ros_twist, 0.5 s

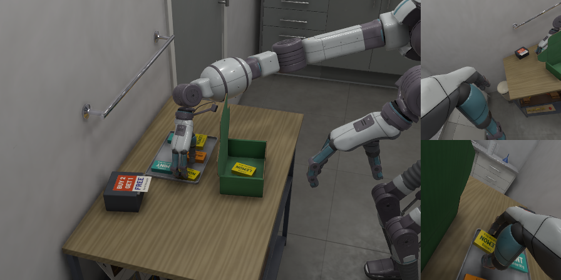R 932 88 42, -8 1 -100, 39 92 -3, 57, tips 22 19 153, 30 97 155, 6 97 155. L 557 612 426, 0 0 -100, -100 0 0, 119, tips 21 14 152, 30 -130 154, 6 -130 154. Base. Camera 862 1434 1128, -1 -81 -59, -100 3 -2

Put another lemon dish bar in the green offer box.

right_twist: {linear: {x: -0.006, y: -0.025, z: 0.001}, angular: {x: 0.00, y: -0.01, z: 0.18}}
right_gripper: {position: 0.058}
right_thumb: {thumb_x: 0.000, thumb_y: 0.000, thumb_z: 0.000}
right_index: {index_x: 0.000, index_y: 0.000, index_z: 0.000}
right_middle: {middle_x: 0.000, middle_y: 0.000, middle_z: 0.000}
left_twist: {linear: {x: 0.000, y: 0.000, z: 0.000}, angular: {x: 0.00, y: 0.00, z: 0.00}}
left_gripper: {position: 0.119}
left_thumb: {thumb_x: 0.000, thumb_y: 0.000, thumb_z: 0.000}
left_index: {index_x: 0.000, index_y: 0.000, index_z: 0.000}
left_middle: {middle_x: 0.000, middle_y: 0.000, middle_z: 0.000}
cmd_vel: {linear: {x: 0.000, y: 0.000}, angular: {z: 0.000}}
